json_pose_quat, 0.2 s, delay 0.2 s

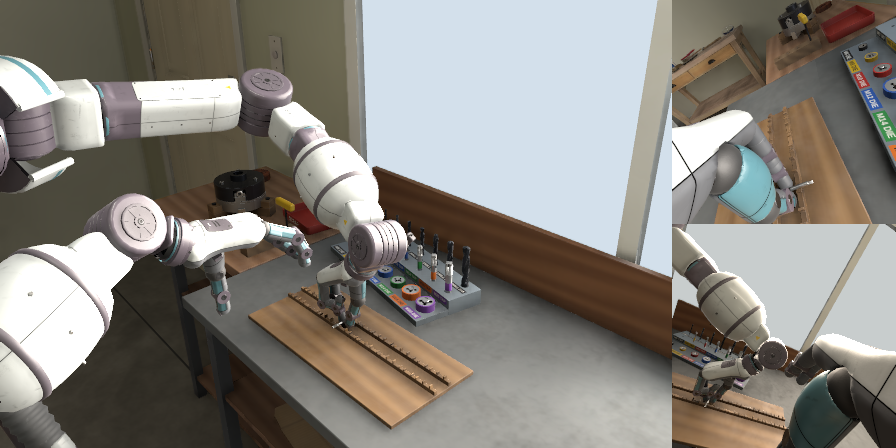R 578 162 282, 12 38 -92, 58 72 37, 119, tips 21 -14 152, 30 130 154, 6 130 154. L 586 442 30, 2 3 -100, 96 -27 1, 0, tips 22 -46 153, 25 -67 154, 9 -55 91. Base. Camera 1068 -556 790, -40 81 -44, 91 42 -5
{"right": {"position": [0.578, 0.162, 0.282], "rotation": [0.004, -0.311, -0.929, -0.203], "gripper": 0.119, "thumb": [0.021, -0.014, 0.152], "index": [0.030, 0.130, 0.154], "middle": [0.006, 0.130, 0.154]}, "left": {"position": [0.586, 0.442, 0.030], "rotation": [0.005, -0.795, -0.606, -0.016], "gripper": 0.000, "thumb": [0.022, -0.046, 0.153], "index": [0.025, -0.067, 0.154], "middle": [0.009, -0.055, 0.091]}, "base": [0.000, 0.000, 0.000]}

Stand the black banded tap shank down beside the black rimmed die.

{"right": {"middle": [0.006, 0.130, 0.155]}, "left": {"position": [0.586, 0.441, 0.030], "rotation": [0.017, -0.795, -0.606, -0.038], "thumb": [0.023, -0.059, 0.149], "index": [0.026, -0.056, 0.151], "middle": [0.009, -0.054, 0.085]}}
